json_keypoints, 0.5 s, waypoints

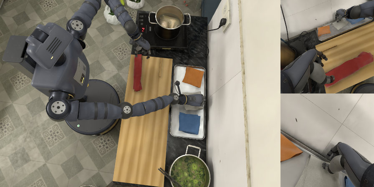R 847 -16 787, 56 13 -82, 82 2 57, 7, tips 15 31 124, 16 62 125, 6 44 74, -10 40 66, -21 39 60. L 439 228 847, -13 -34 -93, -99 1 13, 39, tips 15 -10 124, 15 -84 125, 6 -44 74, -10 -40 66, -21 -39 60. Base. Camera 473 -404 2007, -2 31 -95, 100 9 1
{"right": {"points": [778.8, -31.0, 884.5, 835.3, -16.2, 778.8, 857.7, -15.5, 794.3], "thumb": [15.3, 30.8, 124.5], "index": [15.6, 62.5, 125.5], "middle": [6.5, 43.6, 74.0], "ring": [-9.7, 40.0, 66.2], "little": [-21.4, 38.7, 59.7]}, "left": {"points": [455.2, 268.4, 959.0, 410.0, 228.4, 851.1, 468.9, 227.5, 843.1], "thumb": [14.6, -9.6, 124.2], "index": [15.2, -84.1, 125.1], "middle": [6.4, -43.9, 73.9], "ring": [-10.1, -40.3, 66.2], "little": [-21.2, -38.8, 59.7]}, "base": [0.0, 0.0, 0.000]}

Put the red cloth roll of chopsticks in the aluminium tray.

{"right": {"points": [761.3, -36.7, 932.3, 810.2, -16.3, 823.8, 833.5, -15.2, 838.0], "thumb": [15.2, 31.3, 124.6], "index": [15.0, 63.2, 125.1], "middle": [6.4, 43.7, 73.5], "ring": [-9.8, 40.3, 66.2], "little": [-21.4, 39.1, 59.1]}, "left": {"points": [455.2, 267.9, 959.2, 410.1, 228.0, 851.2, 468.8, 227.1, 843.3], "thumb": [14.7, -10.2, 124.2], "index": [14.8, -83.7, 125.2], "middle": [6.3, -43.7, 74.3], "ring": [-10.2, -40.3, 66.2], "little": [-20.9, -38.7, 59.8]}}
